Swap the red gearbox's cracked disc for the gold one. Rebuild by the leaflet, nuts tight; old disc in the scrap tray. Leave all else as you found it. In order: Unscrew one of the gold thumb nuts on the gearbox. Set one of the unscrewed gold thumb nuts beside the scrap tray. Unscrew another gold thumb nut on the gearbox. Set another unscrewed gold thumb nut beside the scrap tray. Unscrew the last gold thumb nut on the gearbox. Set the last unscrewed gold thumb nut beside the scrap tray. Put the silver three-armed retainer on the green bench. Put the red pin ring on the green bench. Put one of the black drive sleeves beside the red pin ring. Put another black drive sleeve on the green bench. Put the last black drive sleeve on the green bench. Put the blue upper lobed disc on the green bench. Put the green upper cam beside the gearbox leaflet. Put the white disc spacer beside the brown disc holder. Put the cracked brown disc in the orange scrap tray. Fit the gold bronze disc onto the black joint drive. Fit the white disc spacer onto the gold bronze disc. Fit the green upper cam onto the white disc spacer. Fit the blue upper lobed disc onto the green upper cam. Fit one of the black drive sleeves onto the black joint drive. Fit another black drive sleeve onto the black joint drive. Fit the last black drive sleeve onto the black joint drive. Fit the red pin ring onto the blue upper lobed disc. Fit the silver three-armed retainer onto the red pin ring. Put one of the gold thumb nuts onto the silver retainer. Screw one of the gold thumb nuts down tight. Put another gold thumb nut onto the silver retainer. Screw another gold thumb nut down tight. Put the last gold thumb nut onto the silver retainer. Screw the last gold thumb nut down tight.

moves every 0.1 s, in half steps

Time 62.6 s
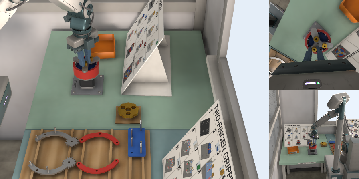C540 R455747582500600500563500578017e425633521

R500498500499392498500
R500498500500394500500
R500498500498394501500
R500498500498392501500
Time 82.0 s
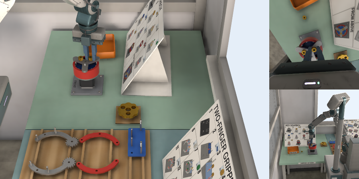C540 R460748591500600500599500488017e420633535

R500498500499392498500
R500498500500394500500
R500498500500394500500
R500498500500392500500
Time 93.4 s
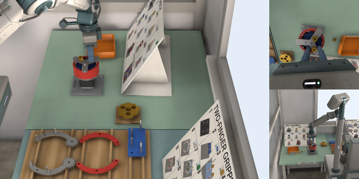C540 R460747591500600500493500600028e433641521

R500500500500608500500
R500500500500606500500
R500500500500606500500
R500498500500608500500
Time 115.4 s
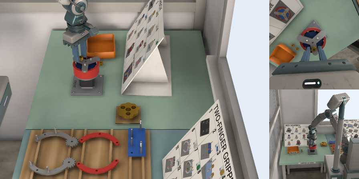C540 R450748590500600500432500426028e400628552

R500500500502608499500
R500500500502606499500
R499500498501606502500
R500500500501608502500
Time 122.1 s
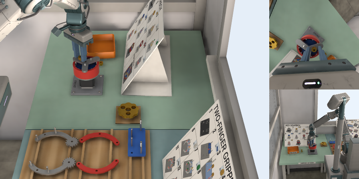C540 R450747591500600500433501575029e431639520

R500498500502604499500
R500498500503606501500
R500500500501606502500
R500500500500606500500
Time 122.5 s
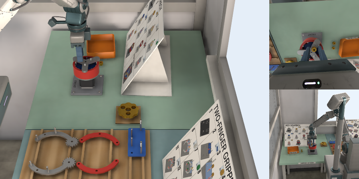C540 R450747591500600500505500600029e425634525

R500500500500608500500
R499498498500608500500
R500498500502608499500
R500500500502606499500
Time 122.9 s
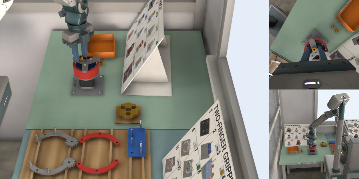C540 R450747591500600500576500566029e419631531

R500500500500606500500
R500500500501606502500
R500498500501608502500
R499498498500608500500
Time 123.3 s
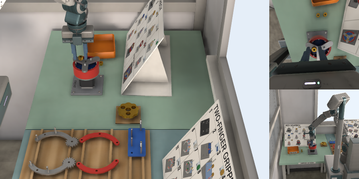C540 R450747591500600500600500492029e414629537

R500500500500606500500
R500500500500606500500
R500500500502608499500
R500500500502608499500
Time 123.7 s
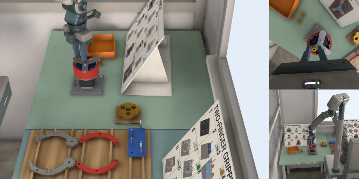C540 R450747591500600500564500423029e408627542

R500500500501606502500
R500500500501606502500
R499500498500606500500
R499500498500608500500
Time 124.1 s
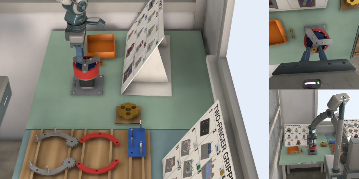C540 R450747590500600500490500401029e403627547

R500500500502608499500
R500500500502606499500
R498500501501606502500
R500500500501608502500
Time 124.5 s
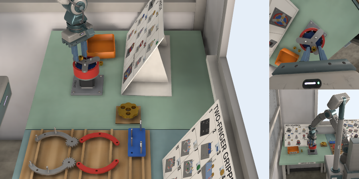C540 R450747590500600500421500438029e398628553

R500500500500608500500
R499500498500606500500
R499500498502606499500
R500500500502608499500
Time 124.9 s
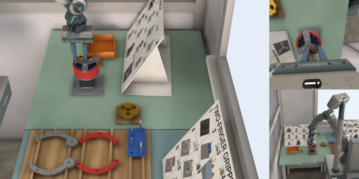C540 R450747590500600500401500513029e393629558

R500500500500606500500
R500500500501596502500
R500500500501580502500
R499500498500548500500
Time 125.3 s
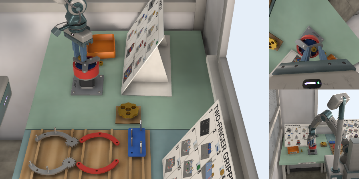C540 R450747590500600500434500575029e389631563

hold
hold
R500500500500498500481
hold
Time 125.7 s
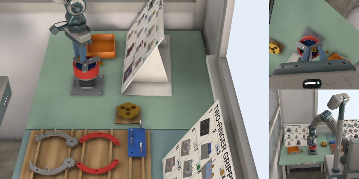C540 R450748590500600500439500579029e388631564

hold
hold
hold
R500500500500478500500
R500500500500444500500
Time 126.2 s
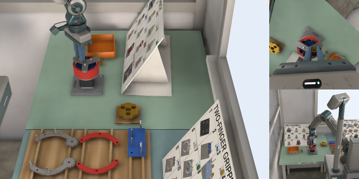C540 R450748590500600500434500575017e389631563

R500500500500416500500
R500498500500400500500
R498498501499394498500
R498498501499392498500
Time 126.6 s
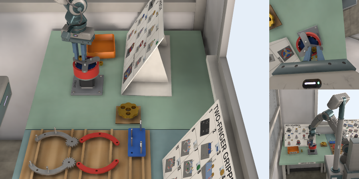C540 R450747590500600500401500516017e393629558

R498498501499392498500
R498498501500394500500
R498498501500394500500
R498498501498392501500
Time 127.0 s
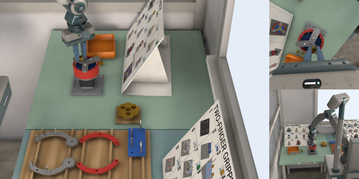C540 R451747590500600500420500441017e398628553

R498498501497392499500
R498498501500392500500
R498498501500392500500
R496498500498394501500
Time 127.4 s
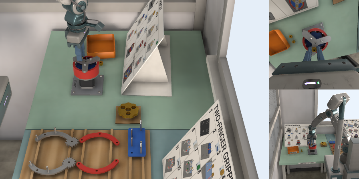C540 R451747590501600500487500401017e403627547

R497498499498394501500
R497498499498392501500
R497498499498392501500
R497498499497392499500
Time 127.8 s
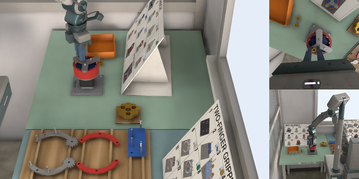C540 R451747591500600500562500422017e408628542

R497498499497394499500
R497498499498394501500
R497498499498392501500
R499498498497392499500
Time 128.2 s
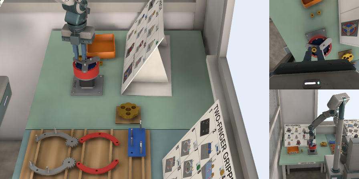C540 R450747591500600500599500490017e413629537

R499498498500394500500
R499498498500394500500
R499498498499392498500
R499498498497392499500
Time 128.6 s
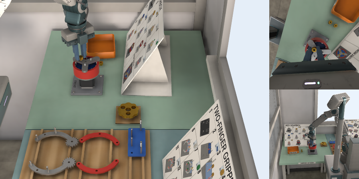C540 R450747591500600500577500564017e419631531

R499498498498392501500
R500498500500394500500
R500498500500394500500
R500498500498392501500
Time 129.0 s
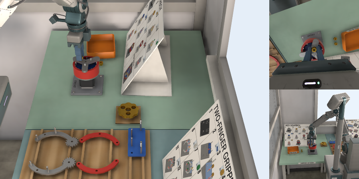C540 R450747591500600500508500600017e425634526

R500498500500392500500
R500500500500394500500
R500500500500398500500
R500500500498408501500
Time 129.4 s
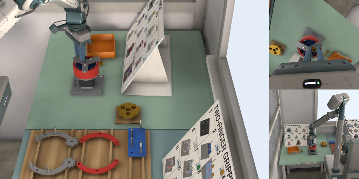C540 R450747591500600500435500576017e431639520

R500500500500436500500
R500500500500470500500
hold
hold
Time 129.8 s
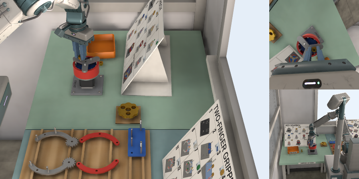C540 R450747591500600500415500553017e433641518

hold
R500498500
R500494500
R500492500
R500492500
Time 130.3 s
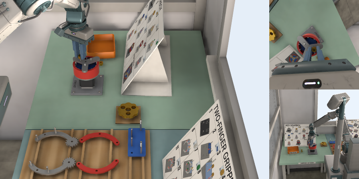C540 R450746591500600500416500553017e433641518

R500492500
R500494500
R500496500
hold
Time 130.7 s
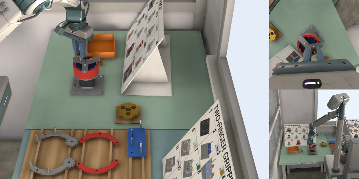C540 R450744591500600500416500554017e432640518

hold
R500498500500502500500
R502488504500508500500
R508478510502522499500
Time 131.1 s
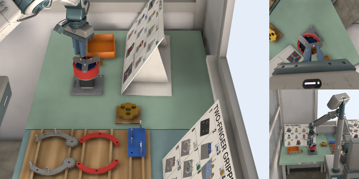C540 R451743591500600500418500557017e432640518

R519474522502556499500
R526480531500592500500
R531488540500608500500
R535492543502610499500
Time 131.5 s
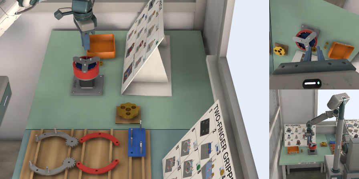C540 R456739598500600500471500596017e429638525

R536498540502612499500
R534504541502612499500
R534510541502612499500
R533514539502612499500
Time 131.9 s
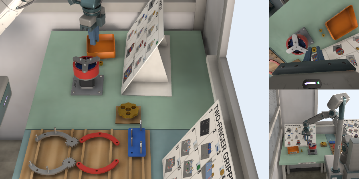C540 R464741607500600500552500585017e427640536

R531522536500612500500
R528526535500612500500
R527532533502610499500
R525536529502610499500
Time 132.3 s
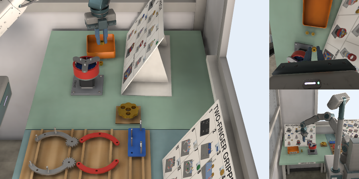C540 R470747615500600500598500520017e426646548

R521542525502612499500
R517544523502612499500
R515546519502612499500
R513548516503612501500
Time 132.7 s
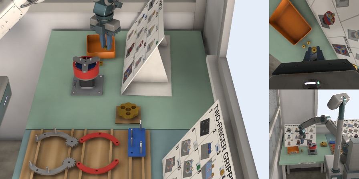C540 R473757619500600500580500440017e425653558

R511550512503612501500
R509552509502610499500
R506556506500602500500
R503556505500586500500
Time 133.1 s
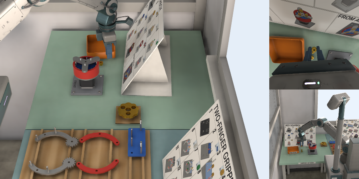C540 R475769621500600500515500401017e424661567

R503546501502552499500
R500534500502518499500
R499524498
R500520500
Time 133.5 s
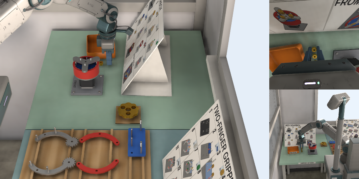C540 R475776621500600500500500400017e424666570

R500510500500500500500
R500502500500500500511
hold
hold
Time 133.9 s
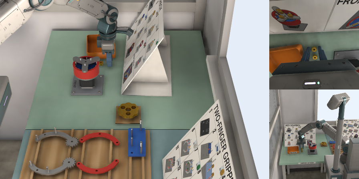C540 R475777621500600500500500400028e424667570

hold
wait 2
R499486498
R499468498500502500500
R499442498500508500500
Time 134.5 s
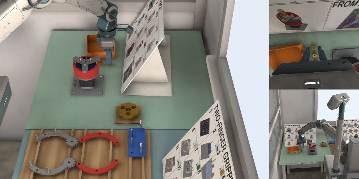C540 R475772621500600500499500400028e423665569

R497422495500514500508
R490406485501522502500
R480398477501528502500
R470402462500530500500
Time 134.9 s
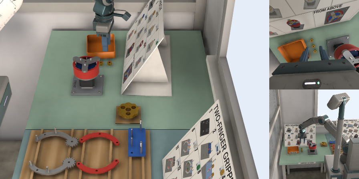C540 R472752617500600501482501402036e418652565

R457416446498528501500
R446436431498528501500
R441458421500530500500
R436484416500530500500
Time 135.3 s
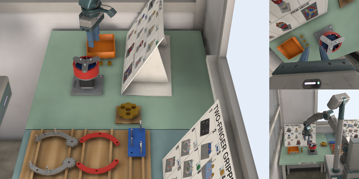C540 R461740602501600501461501408036e406634555

R436506416499528503500
R449524437499518503500
R468532458498510501500
R485536481
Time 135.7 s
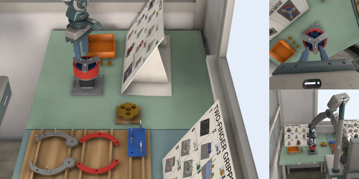C540 R451745590500600500450500414036e400627549

R494534494500500500500
R499528498
R500520500
R500512500
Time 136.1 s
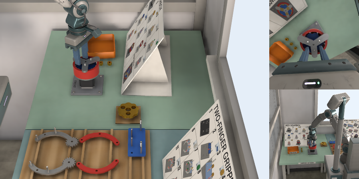C540 R451750590500600500450500413036e402629551

R500504500
hold
R500498500500500500478
R500500500
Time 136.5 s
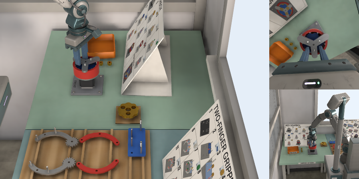C540 R451750590500600500450500413021e403629551

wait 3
R500500500500500500492
hold
hold
R500486500
R500472500
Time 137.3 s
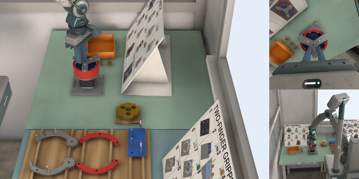C540 R451749590500600500450500413021e402628551

R496460505
R489458513500496500500
R470464537500488500500
R453474560500482500500
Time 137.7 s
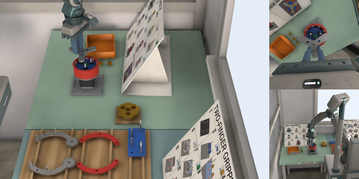C540 R447741595500600500455500411021e398625549

R441490576500478500500
R438506582500476500500
R438524582500474500500
R440538578500474500500
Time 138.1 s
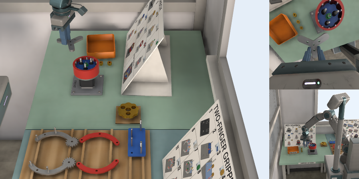C540 R434744613500600500472500404021e394628556

R447556570500474500500
R455572559500474500500
R464586547500474500500
R475594534502476499500
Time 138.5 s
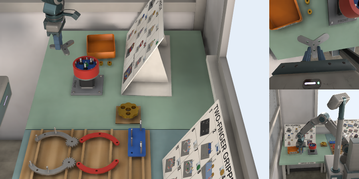C540 R425760624500600499491499400021e395637568

R486590519502480499500
R491576509502486499500
R497552504
R500534500500498500500
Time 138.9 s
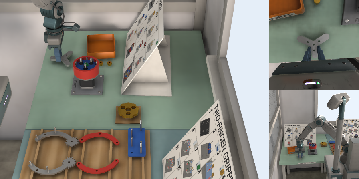C540 R423775626500600500499500400021e398647576

R501522497
R500516500
R500510500
R499504498500500500515
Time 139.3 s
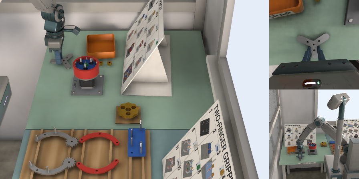C540 R423778626500600500500500400021e399649577

hold
hold
hold
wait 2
R500486500
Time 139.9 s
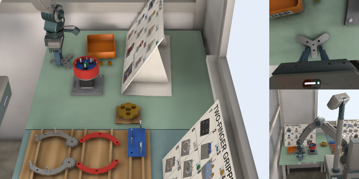C540 R423778626500600500500500400036e399649577

R502470499
R503448496
R505430493500500500540
R514416481500500500540
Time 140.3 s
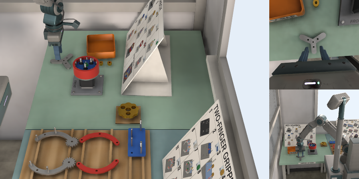C540 R423768626500600500500500400054e397643573

R526412468500500500540
R537416455500500500534
R544424446
R552436437
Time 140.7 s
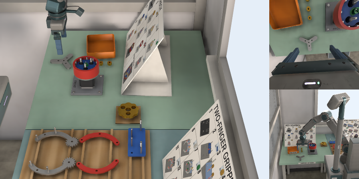C540 R431750617501600500500500400110e396632560

R557448430
R562462425
R562476422
R564492421
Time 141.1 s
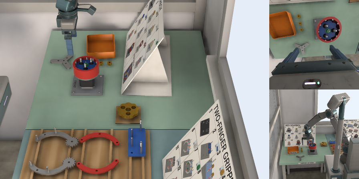C540 R444741601500600500500500400110e399626549

R562508425
R550530441
R534546458
R516546480
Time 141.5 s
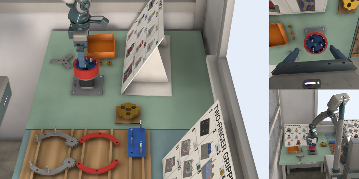C540 R454746589500600500500500400110e406628545

R505538493
R500532500
R500530500
R500524500
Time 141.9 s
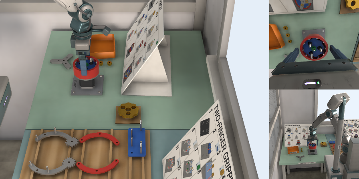C540 R455754588500600500500500400110e409631548

R500518500
R500510500
hold
R500500500
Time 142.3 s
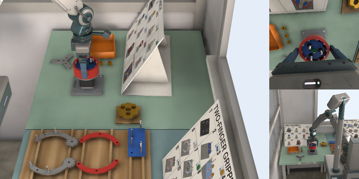C540 R455757588500600500500500400110e410632549

R500500500500500500481
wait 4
R500500500500500500492
hold
hold
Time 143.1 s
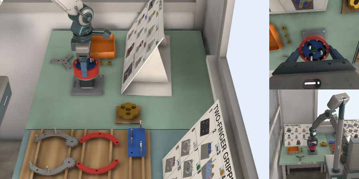C540 R455757588500600500500500400098e410632549

R500484500
R500468500
R500450500
R499440498
